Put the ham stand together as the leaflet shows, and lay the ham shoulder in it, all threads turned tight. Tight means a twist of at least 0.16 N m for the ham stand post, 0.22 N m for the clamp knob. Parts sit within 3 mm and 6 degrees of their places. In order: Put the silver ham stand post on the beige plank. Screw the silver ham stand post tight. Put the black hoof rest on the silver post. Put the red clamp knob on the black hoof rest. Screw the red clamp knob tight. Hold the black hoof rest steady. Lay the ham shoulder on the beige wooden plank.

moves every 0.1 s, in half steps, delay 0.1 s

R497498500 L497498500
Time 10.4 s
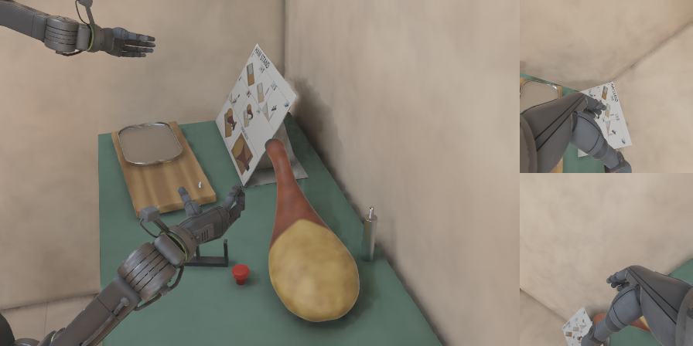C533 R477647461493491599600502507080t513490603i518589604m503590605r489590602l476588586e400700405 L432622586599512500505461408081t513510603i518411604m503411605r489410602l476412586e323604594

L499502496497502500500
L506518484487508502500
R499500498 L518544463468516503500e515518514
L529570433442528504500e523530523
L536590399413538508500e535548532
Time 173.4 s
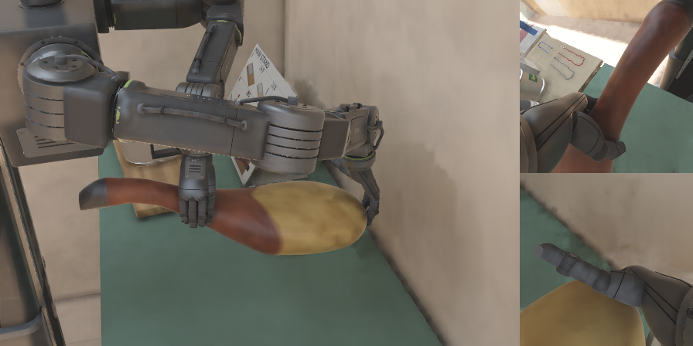C533 R540675487450586489583551520063t601504542i519579605m504580606r490581603l473577591e508599424 L467660469495592539501461592049t517489604i519429605m504424605r491422602l478421590e479587543

R460456541500474497500i498486500l501496502 L503460473499468496500e502492489
R459456539500474497500i497486500l499497501 L504460475499468498500e501508492
R458456537498474497500i496486500 L505460477500468497500e501520494
R455456537498476497500l499498501 L505460477500468497500e501522494
R454456535499476496500l499499501 L508460477499468496500e501514494
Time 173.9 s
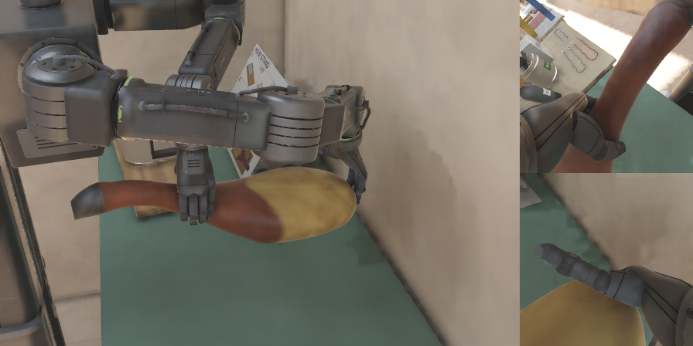C533 R534669495453586480578551537063t601504542i518579605m504580606r490581603l472577591e508597427 L466654462487592537483461591049t517489604i519429605m505424605r491422602l478421590e479588539

R453456534500476497500l500499500 L509460479499466496500
R454456532500474497500i499486501l501499500 L511460480500466497500
R453458531499476496500i500486501l502500500e501466519 L510462483500468497500
R459462524499480496500l503501500e502462520 L510464486500472497500
R465466520499484496500i501486501l503502499e500460514 L510468490499478496500
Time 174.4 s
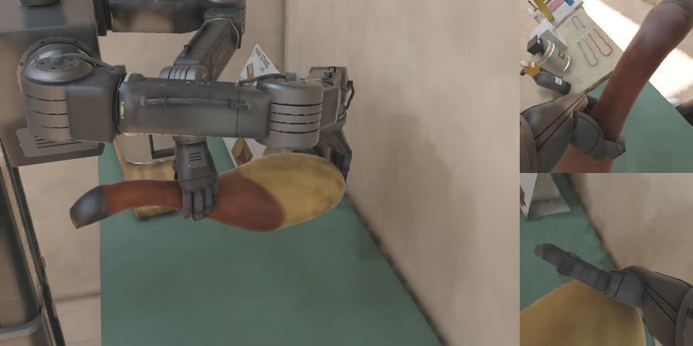C533 R528664501457586472570551550064t601504542i517580605m503581606r489581603l471578591e508593432 L467649457481592534467461586049t517489604i519429605m505424605r491421602l478421590e480590536

R475474510l503500500 L508476497500484497500
Rl503498501
Rl501495502
R490484497i499486501l500492503
Ri498486501l500492503
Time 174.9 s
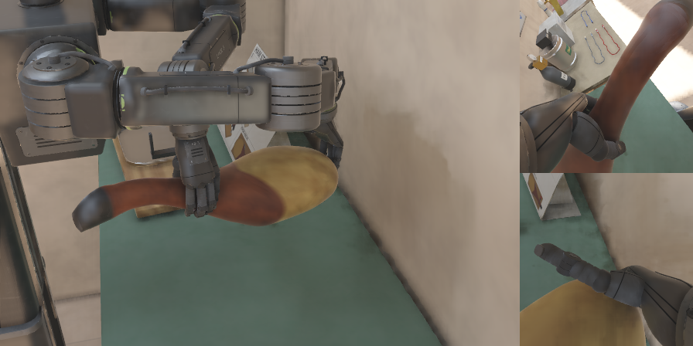C533 R524661504461586468565551556064t601504542i519580605m504581606r490581602l474579590e508590434 L467646455478592532458461582049t518488604i519429605m505424605r491421602l478421590e480588534

Rl500491503
Ri497486501l501491503
Rl501491503
Rl501491503
hold
Ri499486501 B501501502
Ri500486501 B502505509
Ri501486501l502492502 B505511519
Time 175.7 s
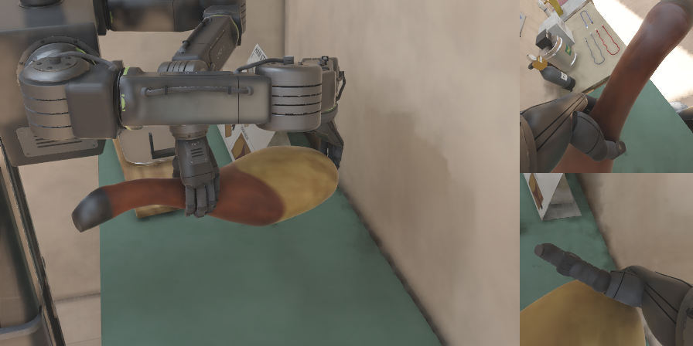C533 R524661505461586468565551557064t601504542i517580605m503581606r489581603l472577591e508589435 L467646455478592532459461582049t518488604i519429605m505424605r491421602l478421590e480588534

Rl502493502 B507518529
Ri501486501l502494502 B510524538
B512529547
Ri500486501l501494502 B513533556
Ri499486501 B514537562
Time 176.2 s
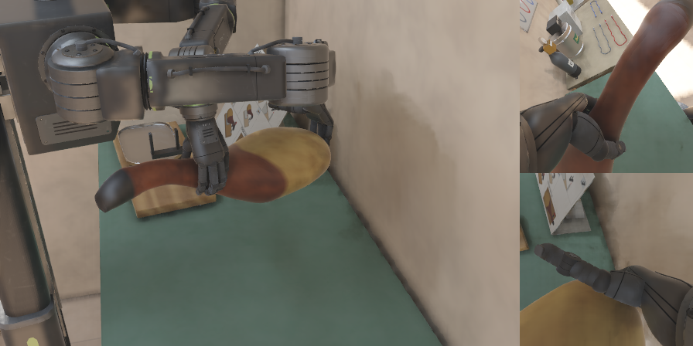C533 R520661530465586463558551564064t601504542i519580605m504581606r490581603l473577591e513590459 L470646474474592529449461577049t518488604i519429605m505424605r491421602l478421590e473588555

Ri498486501l500495502 B516541568
Ri497486501 B517544573
Rl500496502 B517547577
Rl500497501 B517549579
Rl500498501 B518549581
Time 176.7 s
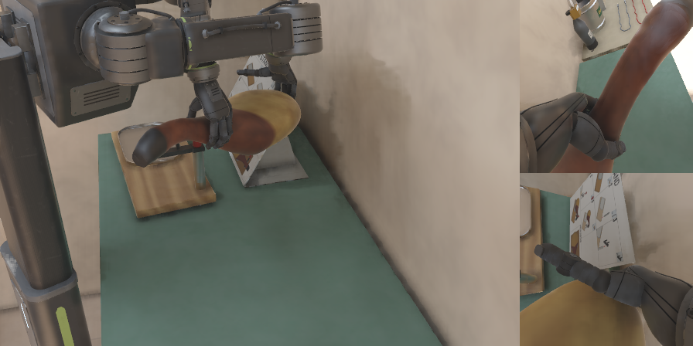C533 R502661584475586455539551577064t601504542i517580605m503581606r489581603l472577591e514590513 L468646517467592521431461561049t518488604i519429605m505424605r491421602l478421590e450588595

Ri499486501l501497501 L499486506502494496500 B518548581
Ri500486501l502496502 B518548579
Rl502495502 B517547576
Ri501486501l503494502 B516544572
B515540567
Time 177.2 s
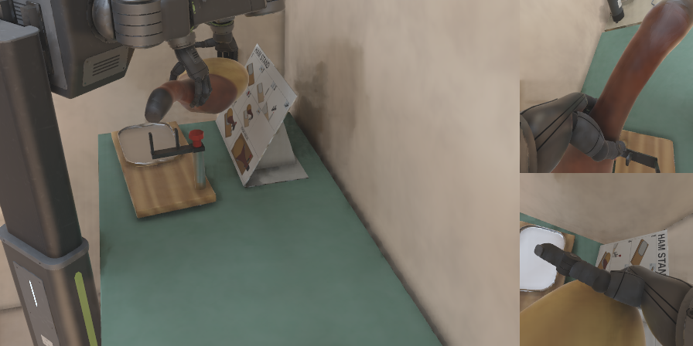C533 R464661637490586450514551585064t601504542i518580605m503581606r489581603l473578591e497589573 L452646563463592511416461538049t518488604i519429605m505424605r491421602l478421590e411588632

Rl502493502 B514536561
Ri499486501 B513532554
Ri498486501l500493502 B511528546
Ri497486501l500492503 B509522537
B507516527
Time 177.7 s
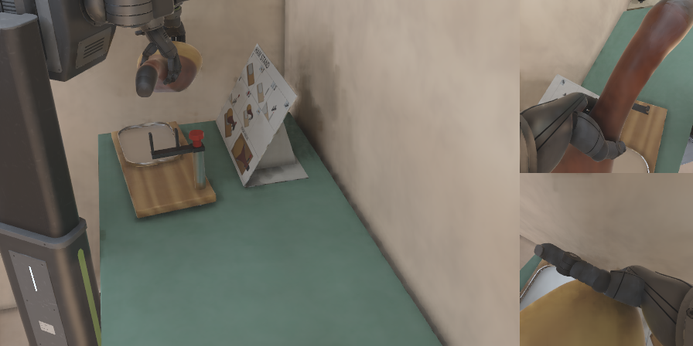C533 R427661668501586449495551586064t601504542i519580605m504581606r490581603l473577591e473589612 L431646593461592502409462518049t518488604i519429605m505424605r491421602l478421590e377588651

Ri497486501 B505510517
B502505507
Rl501494502
Ri499486501l501496502
Rl502497501
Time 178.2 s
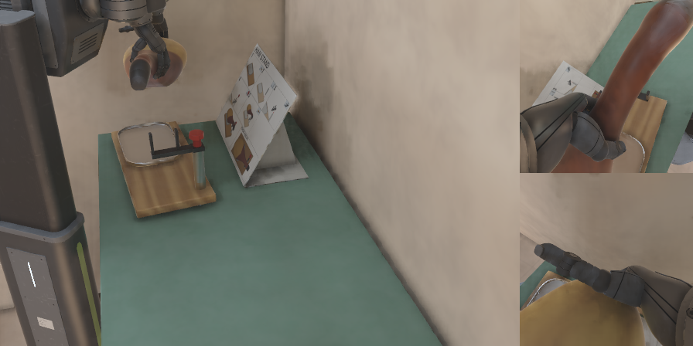C533 R417661674504586449490551585064t601504542i517580605m503581606r489581603l472576591e466589621 L425646599461592500409462513049t518488604i519429605m505424605r491421602l478421590e368588655

Ri500486501l502498501
Rl502500500
Ri500486501
Rl502498501
Rl501496501
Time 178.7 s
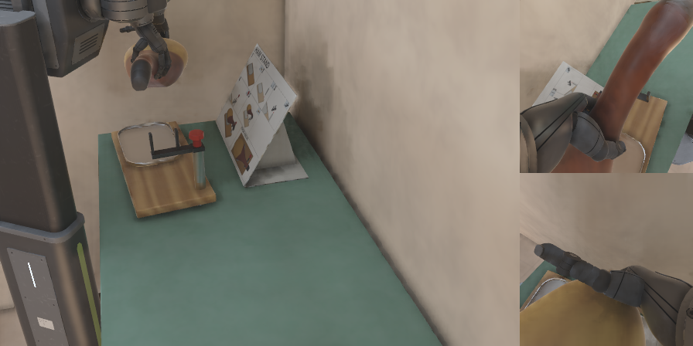C533 R417661674504586449491551586064t601504542i518580605m503581606r489581603l473578590e466589621 L426646599461592500409462513049t518488604i519429605m505424605r491421602l478421590e368588654

Rl501495502
Rl500495502
Rl499496502
Ri498486501l499495502
R494490487503500498500 L499492506
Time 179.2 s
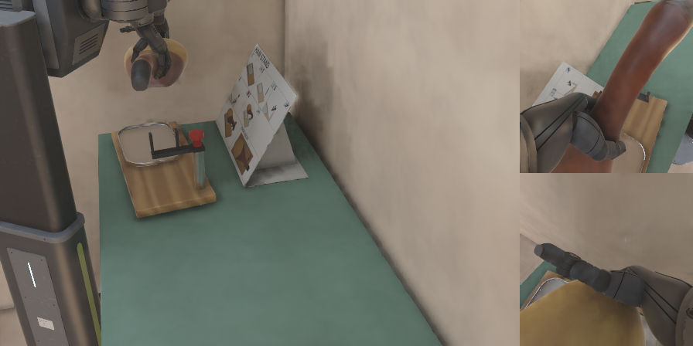C533 R417661674504586449491551586064t601504542i518580605m504581606r490581602l472578591e466589621 L426646599461592500409462513049t518488604i519429605m505424605r491421602l478421590e368588654

R488502484503498498500i498486501l501496502 L501504502503490498500
R479518478503494498500 L502522499503486498500
R469536473503490498500l503497501 L502540496502482499500e502538496
R462550468503486498500i499486501l503498501 L503552493503478500500e501558494
R459556466503486498500l503499501 L503558493503478500500e499580488
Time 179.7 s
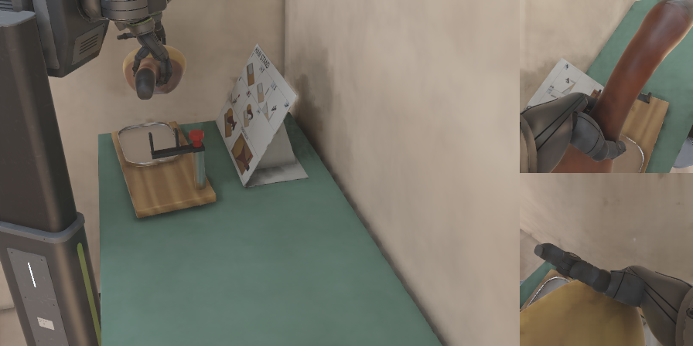C533 R414667672507586449486551585064t601504542i517580605m503581606r489581602l472578591e465592622 L426652598461592498408462508049t518488604i519429605m505424605r491421602l478421590e369591654

R457558464503484498500i500486501 L504560492503476498500e495582486
R459560463503484498500l502497501 L503562493503476498500e490586483
R459560463503484498500l501497501 L503564493503476498500e489580481
R461560462503484498500l500497501 L503564493504478499500e485584476
R463554465504486499500i498486501l499497501 L502556496504478499500e483578476
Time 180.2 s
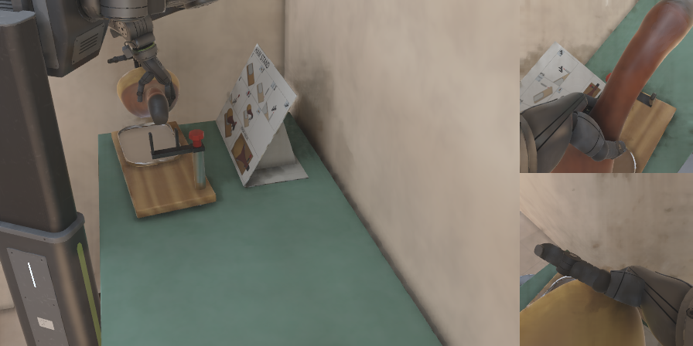C533 R407681667513586450476551583064t601504542i518580605m504581606r490581602l473578590e459601623 L428666595462592494408462497049t518488604i520429605m505424605r491421602l478421590e369610650

R471544469504488499500l499497501 L500544497504480499500e482564478
R477528475i498486501l499498501 L498528501e484544484
Rl499499501 L498512504
R495496486503500498500l500499501 L497498507502492499500
Rl501499501
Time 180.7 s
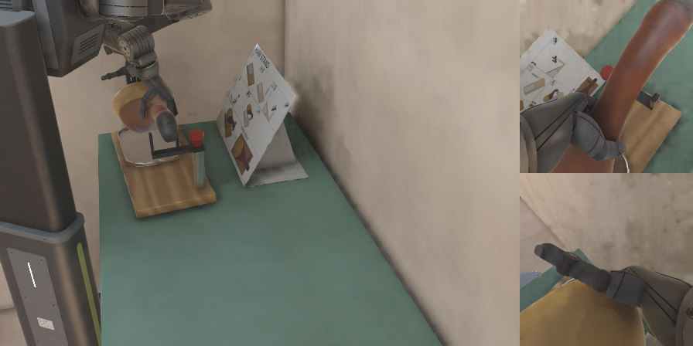C533 R401692662516586452469551580064t601504542i517580605m503581606r489581602l471578591e454607624 L428677592462592491408461489049t518488604i519429605m505424605r491421602l478421590e367623644

Rl502498501
Ri499486501l504497501 L496490508
Ri500486501l504496501
Rl504495502
Rl502494502
Rl501493503
Rl500492503
Ri498486501l501491503
Rl501492503
Ri497486501l501492503
